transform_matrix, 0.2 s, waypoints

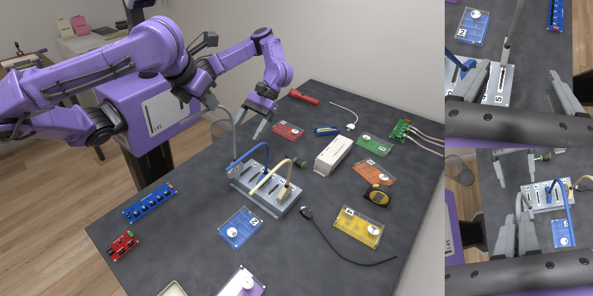R 407 -61 365, 4 57 -82, 100 -6 1, 8. L 416 88 190, -4 -71 -70, -100 7 -1, 80. Base. Camera 768 -433 681, -49 56 -67, 76 65 -1
right matrix: 0.045 0.998 0.039 0.407 0.817 -0.060 0.573 -0.061 0.575 0.006 -0.818 0.365; gripper: 0.008
left matrix: -0.054 -0.998 -0.040 0.416 -0.696 0.066 -0.715 0.088 0.716 -0.011 -0.698 0.190; gripper: 0.080
base: 0.000 0.000 0.000

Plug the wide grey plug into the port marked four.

right matrix: 0.054 0.997 0.047 0.407 0.813 -0.071 0.577 -0.061 0.579 0.007 -0.815 0.366; gripper: 0.000
base: 0.000 0.000 -0.001
